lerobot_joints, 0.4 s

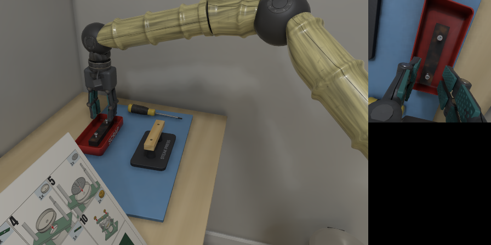R joints 124 30 32 65 -44 -72 -97, 928 -392 885, 0 1 -100, 95 33 0, 42. Torso joints 455. Base. Camera 346 209 1360, 38 -76 -53, -88 -48 7
{"j1.pos": 124.4, "j2.pos": 30.1, "j3.pos": 31.5, "j4.pos": 65.3, "j5.pos": -44.3, "j6.pos": -72.3, "j7.pos": -97.0, "grip.pos": 38, "t1.pos": 454.7, "forward.pos": 0.0, "left.pos": 0.0, "turn_left.pos": 0.0}

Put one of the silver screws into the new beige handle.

{"j1.pos": 123.2, "j2.pos": 30.2, "j3.pos": 31.1, "j4.pos": 65.8, "j5.pos": -44.5, "j6.pos": -70.6, "j7.pos": -96.9, "grip.pos": 22, "t1.pos": 454.8, "forward.pos": 0.0, "left.pos": 0.0, "turn_left.pos": 0.0}
